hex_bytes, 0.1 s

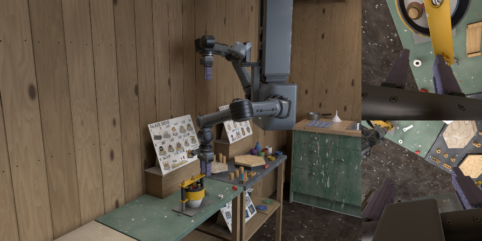R 161 82 1817, 0 100 0, -4 0 100, 94. L 124 591 1593, 0 100 1, -48 0 88, 40. Base. Camera 774, 0 18 98, 100 2 0

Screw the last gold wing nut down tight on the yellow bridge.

80080080080080080000083684B80180880673793A800800800
